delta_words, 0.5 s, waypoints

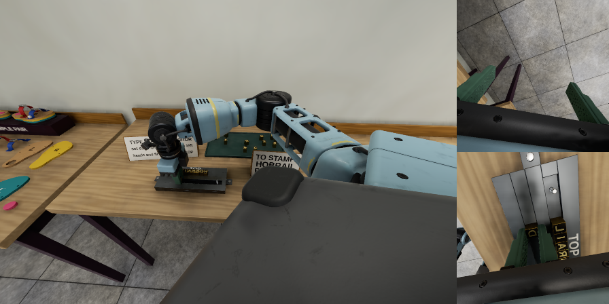R -175 429 346, -1 100 0, 6 0 100, 17. L -418 152 -121, 0 100 0, -61 0 -79, 110. Base. Head -52 41. Camera 466, 0 66 75, 100 0 0

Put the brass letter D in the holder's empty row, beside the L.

R down 1 tipaway 0 open 10 L right 1 tipaway 0 E501500
